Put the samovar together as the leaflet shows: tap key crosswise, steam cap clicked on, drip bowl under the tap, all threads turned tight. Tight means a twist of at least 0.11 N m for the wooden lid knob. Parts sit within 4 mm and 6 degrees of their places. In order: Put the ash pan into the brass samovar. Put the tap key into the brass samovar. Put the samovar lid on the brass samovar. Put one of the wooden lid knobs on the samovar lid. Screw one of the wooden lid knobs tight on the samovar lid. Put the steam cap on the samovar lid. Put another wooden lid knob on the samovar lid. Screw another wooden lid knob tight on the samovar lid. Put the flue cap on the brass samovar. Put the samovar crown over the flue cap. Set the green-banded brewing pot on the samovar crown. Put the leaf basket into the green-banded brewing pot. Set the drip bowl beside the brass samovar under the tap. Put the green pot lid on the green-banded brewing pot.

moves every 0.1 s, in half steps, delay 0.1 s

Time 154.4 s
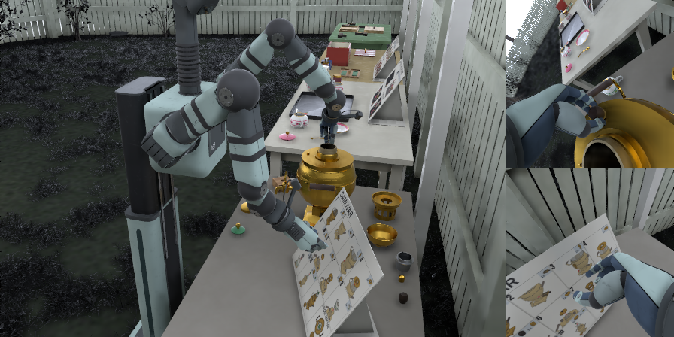C526 R548667492554558561552534421020t512517604i513562605m505537562r492533556e495565479 L572657625501599486507486401021t515478604i520443605m505446604r492464547e522556597

L498500501m500498500
Lt500502500i500497500m500497500
Lt499506500i500494500m500493500r500501502
Lt498505500r500501504
Li500498500r500502505
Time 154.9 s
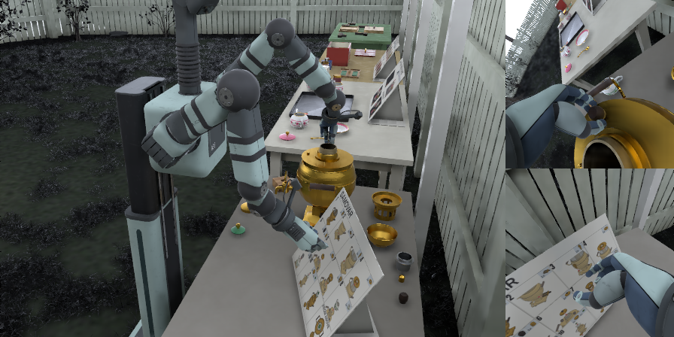C526 R548667492554558561552534421020t512517604i513562605m505537562r492533556e495565479 L572657625501599486506486401027t515480604i520439605m505442605r492464548e522556597

L498500501500496500500i500501500m500499501r500501505
L498500501500476500500t499500500r500501504
L498500501500452500500r500500503
L497500502500424500500
